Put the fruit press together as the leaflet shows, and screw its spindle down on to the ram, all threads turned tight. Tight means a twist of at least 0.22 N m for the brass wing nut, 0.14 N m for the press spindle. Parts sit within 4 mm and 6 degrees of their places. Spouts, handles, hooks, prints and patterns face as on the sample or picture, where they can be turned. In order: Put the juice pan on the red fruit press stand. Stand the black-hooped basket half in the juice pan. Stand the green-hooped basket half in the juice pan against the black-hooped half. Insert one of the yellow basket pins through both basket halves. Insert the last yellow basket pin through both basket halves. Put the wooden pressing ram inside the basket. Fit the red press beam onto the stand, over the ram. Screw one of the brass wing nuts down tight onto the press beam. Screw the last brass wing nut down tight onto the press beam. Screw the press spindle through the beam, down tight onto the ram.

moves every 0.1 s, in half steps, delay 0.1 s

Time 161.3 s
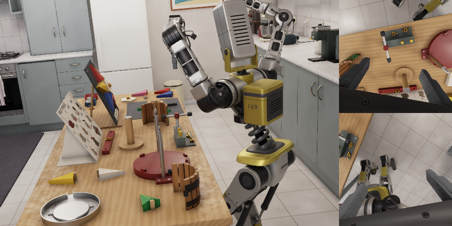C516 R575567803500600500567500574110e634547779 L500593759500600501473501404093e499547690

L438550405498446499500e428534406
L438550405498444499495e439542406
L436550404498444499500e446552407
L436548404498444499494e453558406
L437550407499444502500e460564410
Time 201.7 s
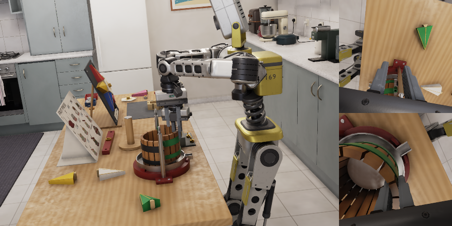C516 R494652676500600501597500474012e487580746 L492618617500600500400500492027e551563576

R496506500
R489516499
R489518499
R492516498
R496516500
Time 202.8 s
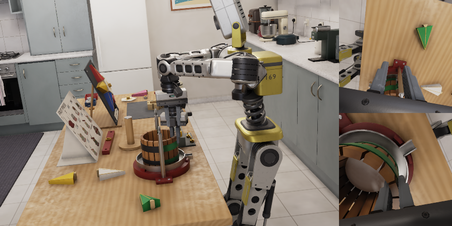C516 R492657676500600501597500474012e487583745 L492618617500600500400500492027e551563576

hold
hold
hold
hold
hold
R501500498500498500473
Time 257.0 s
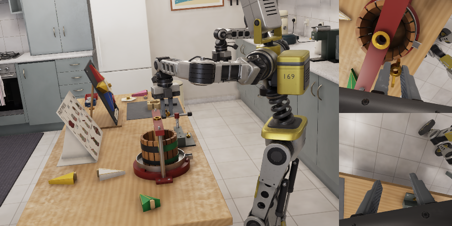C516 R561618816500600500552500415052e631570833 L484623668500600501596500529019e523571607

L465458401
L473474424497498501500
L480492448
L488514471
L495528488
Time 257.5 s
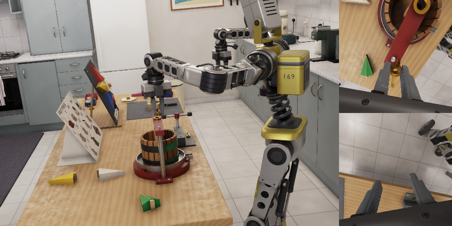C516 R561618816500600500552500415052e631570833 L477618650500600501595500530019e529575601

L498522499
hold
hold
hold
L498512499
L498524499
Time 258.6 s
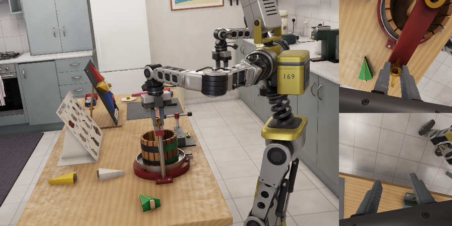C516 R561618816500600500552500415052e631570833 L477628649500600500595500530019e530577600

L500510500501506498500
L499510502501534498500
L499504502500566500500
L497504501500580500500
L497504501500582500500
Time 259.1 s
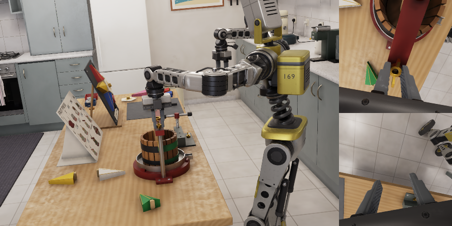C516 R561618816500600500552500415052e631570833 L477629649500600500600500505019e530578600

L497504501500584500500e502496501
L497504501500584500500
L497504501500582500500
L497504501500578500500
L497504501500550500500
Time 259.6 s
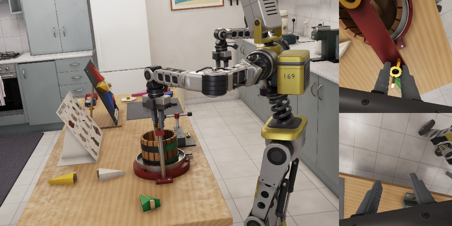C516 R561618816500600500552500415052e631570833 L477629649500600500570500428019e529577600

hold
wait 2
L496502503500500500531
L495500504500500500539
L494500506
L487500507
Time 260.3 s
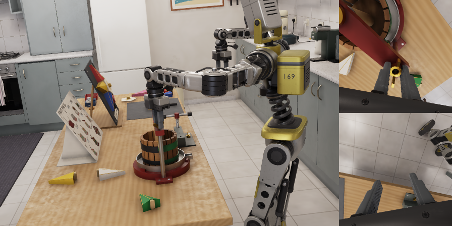C516 R561618816500600500552500415052e631570833 L477629649500600500559500419019e529577600

L465500502502490501500
L441500495502480501500e473476524
L443502505500476500500
L452498526499476502500
L478500540499476502500
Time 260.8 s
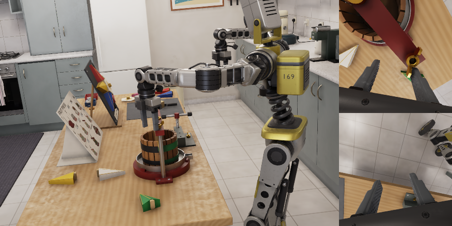C516 R561618816500600500552500415052e631570833 L466630651501600500570500429059e521572608

L502500547500476500500
L524500540500476500500
L537498529500476500500
L545498506502476501500
L547500480500476500500
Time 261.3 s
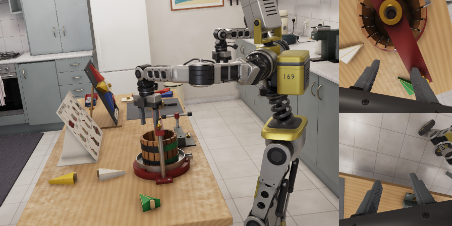C516 R561618816500600500552500415052e631570833 L470630660500600500584500446058e521572608

L533502456500476500500
L511502442500476500500
L488502441501476498500
L470500445498476499500
L454500464498476499500
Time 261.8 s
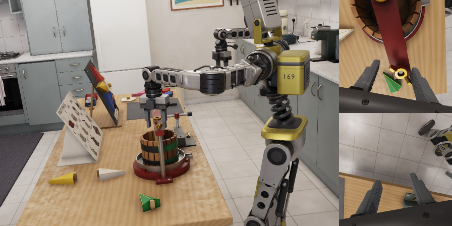C516 R561618816500600500552500415052e631570833 L474630649500600501594500465058e528576601

L445500488500476500500
L452500517499478502500e468476530
L470500538499478502500e469474531
L490500547500476500500
L510500544500476500500
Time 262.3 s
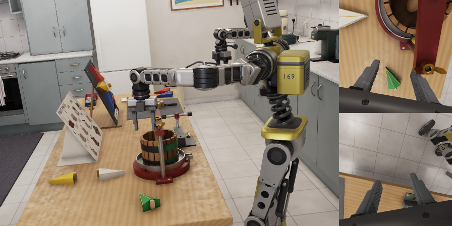C516 R561618816500600500552500415052e631570833 L463630650500600500599500490059e521571609

L531500535500476500500
L548500517500476500500
L551500486502476501500
L543500462502476501500
L529502447501476498500
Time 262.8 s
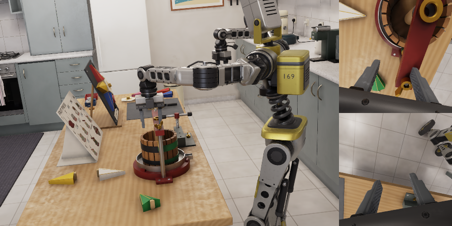C516 R561618816500600500552500415052e631570833 L472630653499600500599500513058e527575603

L511502442499476497500
L486502442498476499500
L467500452500476500500
L454500480500476500500
L452500508498478499500
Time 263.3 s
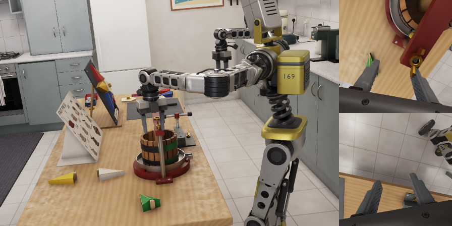C516 R561618816500600500552500415052e631570833 L470630639500600501593499536059e529577600

L462500532500478500500
L477500542499476502500e471476528
L500500546499476502500e484482517
L522498544500476500500
L544500524500476500500
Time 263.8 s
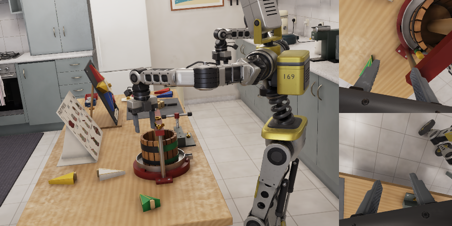C516 R561618816500600500552500415052e631570833 L465630648500600500583500556058e523572606

L557500499502476501500
L556500476502476501500
L545502458500476500500
L525502445499476497500
L505500441499476497500
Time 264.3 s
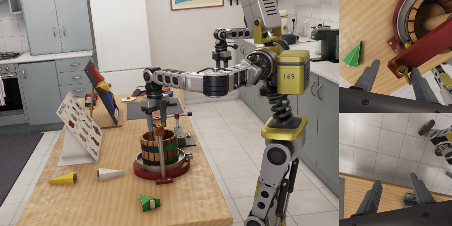C516 R561618816500600500552500415052e631570833 L477630644500600500568500573059e534580597

L479500455500476500500
L457502474500476500500
L451500498500476500500
L456500517500476500500
L471500537499476502500
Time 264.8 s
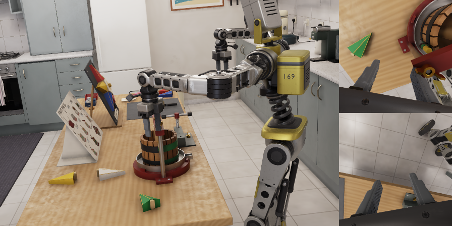C516 R561618816500600500552500415052e631570833 L469630637500600501549499587058e530578600

L488500548499476502500
L518500546500478500500
L545500535500478500500
L556500514500476500500
L558500493500476500500
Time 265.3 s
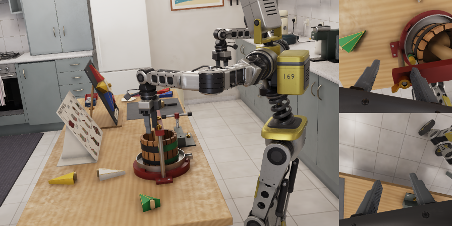C516 R561618816500600500552500415052e631570833 L473630647500600500528500596058e530577600

L555500473501476498500
L544500465501478498500
L511500488500486500500
L482502520498496499485
L468502537
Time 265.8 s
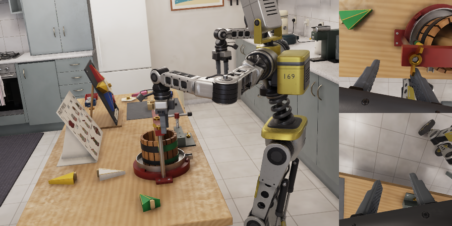C516 R561618815500600500552500415052e631570833 L482630643500600500510500599056e535581597

L468500537500500500500
L480502521
L493500505
hold
hold
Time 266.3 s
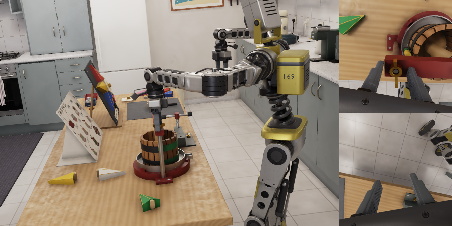C516 R561618816500600500552500415052e631570833 L477631649500600500510500599043e530578600

L500500500500470500500
L500500500500444500460
L500500500500458500460
L500500500500486500473
L501500498500498500500
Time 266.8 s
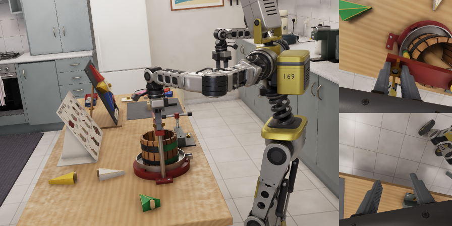C516 R561618816500600500552500415052e631570833 L477631649500600500484500599019e530578600

L501500498500508500500
L500500500500544500500
L500500500500582500500
L501500498500600500500
L501500498500602500500
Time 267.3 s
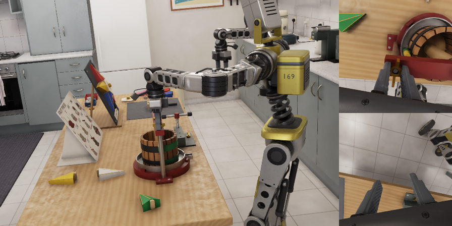C516 R561618816500600500552500415052e631570833 L477631649500600500515500599019e530578600

L501500498500602500500e502496501
L501500498500604500500
L499500497500604500500
L499500497500602500500
L499500497500602500500
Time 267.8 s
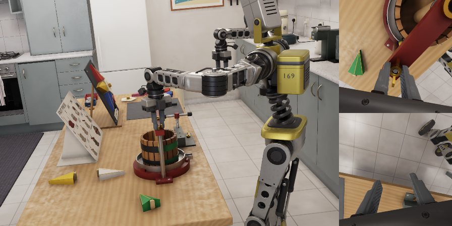C516 R561618816500600500552500415052e631569833 L477631649500600500594500533019e530578600

L499500497500602500500
L498500499500604500500
L499500502500598500500
L500500500500560500500
L500500500501522498500
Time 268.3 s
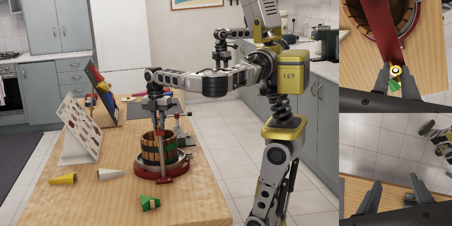C516 R561618816500600500552500415052e631569833 L477631649500600500585500447021e530578600

hold
hold
L500500500500504500523
hold
hold
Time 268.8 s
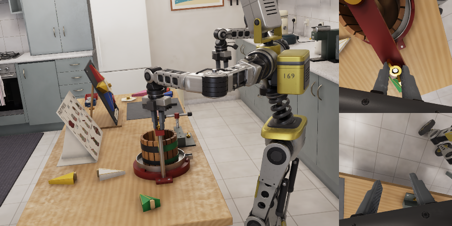C516 R561618816500600500552500415052e631569833 L477631649500600500583500444040e530578600

hold
hold
hold
L500482500
L501462503
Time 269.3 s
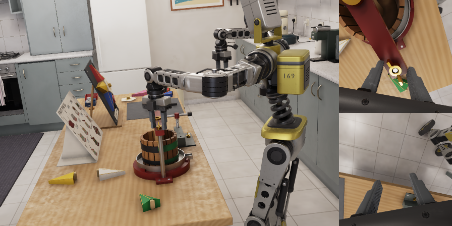C516 R561618816500600500552500415052e631569833 L477629649500600500582500443044e530578600

L503454515500498500500
L508460532500494500497
L515482560500490500500
L522504589500484500500
L528516608500482500500
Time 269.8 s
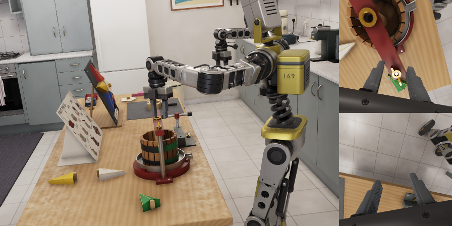C516 R561618816500600500552500415052e631569833 L480622662500600500586500449041e524575605

L530518616500480500496e445474559
L531520619500478500500e445470568
L531520619502478501500e447474578
L531518619502478501500
L531518619503478499496
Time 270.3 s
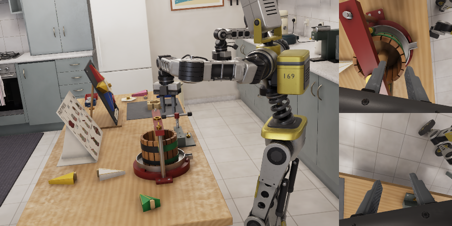C516 R561618816500600500552500415052e631570833 L489627695500600500595500467037e509568626

L531518619503480499500
L531518619500480500500
L531518619500478500500e474494616
L531520619502478501496e486492615
L530518621502480501500
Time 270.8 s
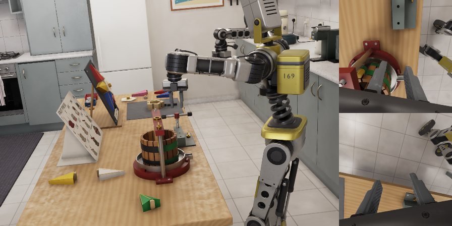C516 R561618816500600500552500415052e631569833 L498633728500600500599500487029e500566657

L531520619502480501500
L530528616502480501500
L527540610502480501496
L522564594502482501500
L516590572502488501500
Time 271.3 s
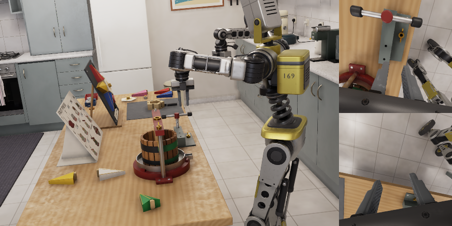C516 R561618816500600500552500415052e631569833 L506643759500600500600500506025e504573688

L508610541502494501500
L502620517
L498616504
L497600501
L496572498
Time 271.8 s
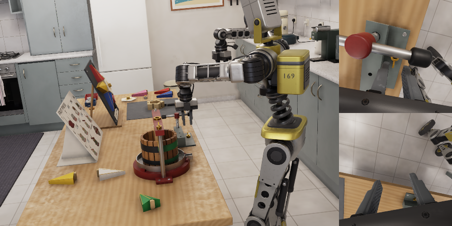C516 R561618816500600500552500415052e631569833 L508671765500600500600500509025e508588697

L498546499
L498522499
L500506500500498500500
L498500499
hold
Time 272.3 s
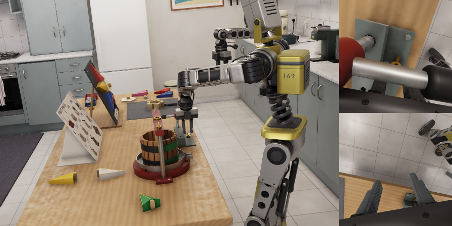C516 R561618816500600500552500415052e631569833 L508680765500600500600500509025e511595699

hold
L501506498
L502514496
L501518498
L500520500
L500520500
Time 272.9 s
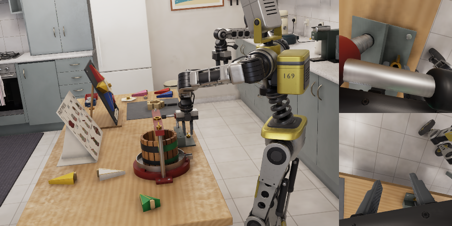C516 R561618816500600500552500415052e631569833 L508683764500600500600500509025e511597699

L500516500
L500508500
hold
L500500500499502502475
hold
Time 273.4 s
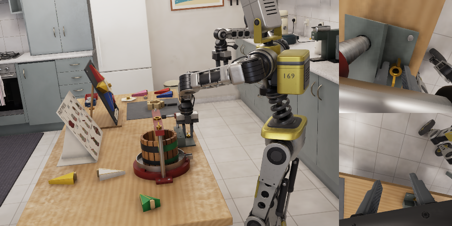C516 R561618816500600500552500415052e631569833 L508686764500600500600500509025e512599700

L500500500500500500500
hold
hold
hold
L500482500
L500460500
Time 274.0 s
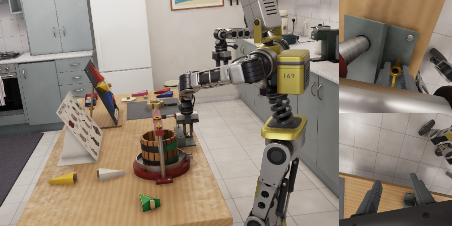C516 R561618816500600500552500415052e631569833 L508685764500600500600500509019e512599700

L496432495
L491410486498498499500e477434476
L479398471498496499500
L467398455500494500500
L458406439500492500500
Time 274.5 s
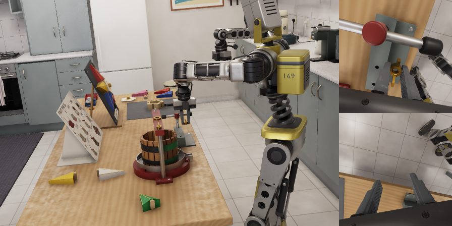C516 R561618816500600500552500415052e631569833 L503660758499600500599501511019e504581690

L450416428498490499500
L446422423499490497500
L445426420498490499500
L445426420500490500500
L444424422500490500500
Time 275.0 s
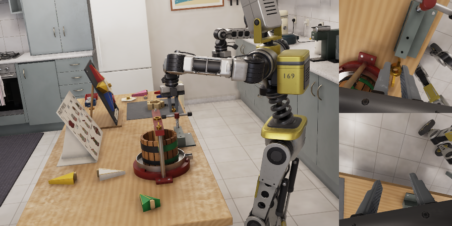C516 R561618816500600500552500415052e631569833 L489638737499600500598500521019e500569667

L444426422498490499500
L446428423498490499500
L450432428500492500500
L456442438500492500500
L467464455
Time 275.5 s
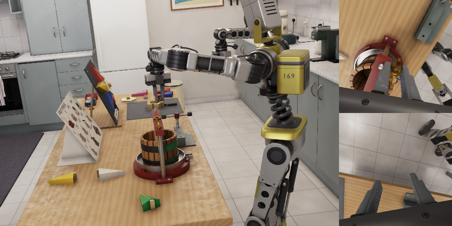C516 R561618816500600500552500415052e631569833 L476620718500600501596500528019e501563652

L479488471499496502500
L490512485499498502500e502498492
L496526495
L499520502
hold
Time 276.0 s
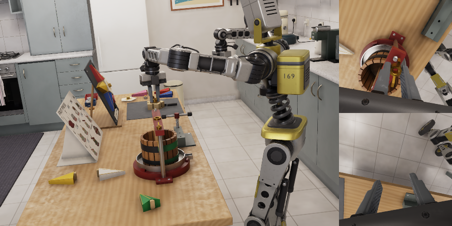C516 R561618816500600500552500415052e631570833 L472621713500600500595500531019e502563647

hold
hold
L500512500
L499524502
L499530502
L499530502
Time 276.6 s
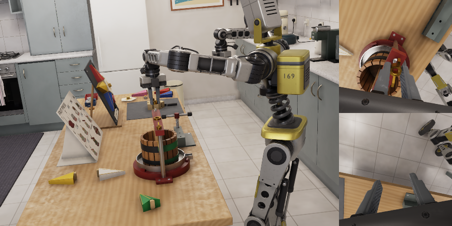C516 R561618816500600500552500415052e631570833 L472623713500600500595500531019e502564648

L500524500
L500516500
L500512500
L500510500501504498500
L499510502499534497500
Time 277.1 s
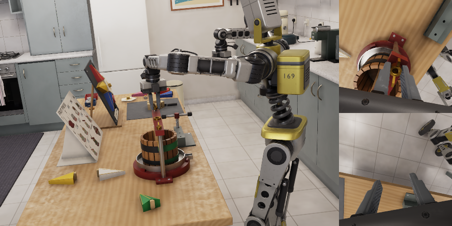C516 R561618816500600500552500415052e631570833 L472629713499600500595500530019e501567648

L501504503498566499500
L501504503500580500500
L501504503501584498500
L501504503501584498500e500502500
L501504503500584500500
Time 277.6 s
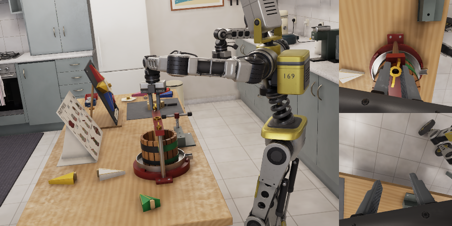C516 R561618816500600500552500415052e631570833 L471629713500600500595500468019e501568648

L501504503500584500500
L501504503501578498500
L501504503501548498500
L501504503501518498500
hold
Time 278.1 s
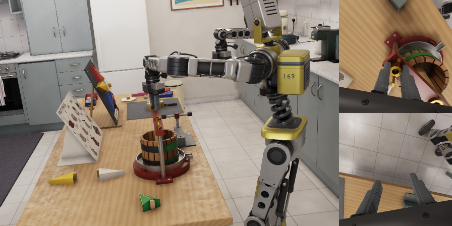C516 R561618816500600500552500415052e631570833 L471629713500600500561500420019e501569648

hold
L498502504500500500531
L497500505500500500539
L494500506
L491500504
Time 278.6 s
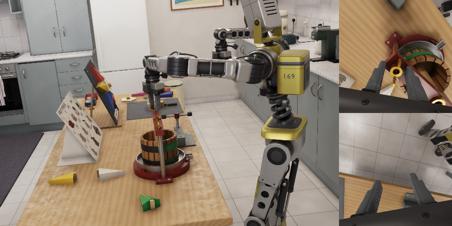C516 R561618816500600500552500415052e631570833 L471630714500600500559500419058e500569649

L471500495500490500500
L451500489500480500500
L445500505500476500500
L453500527500476500500
L477500542500476500500
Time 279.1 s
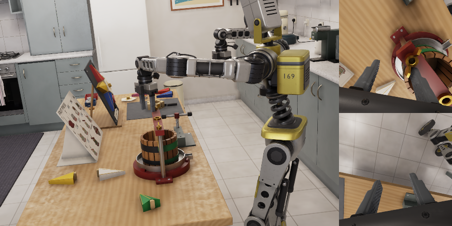C516 R561618816500600500552500415052e631570833 L461630714501600500570499429059e499571656

L501500548502476501500
L523500542501476503500
L537500529499476502500
L546498507500476500500e502484483
L547500480500476500500
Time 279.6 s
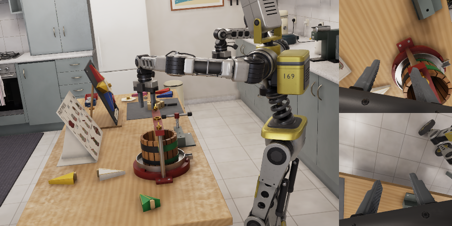C516 R561618816500600500552500415052e631570833 L465630724500600500585500447058e499569660

L531500455500476500500
L511500442501476498500
L487502441501476498500
L470502445500476500500
L454500464498476499500
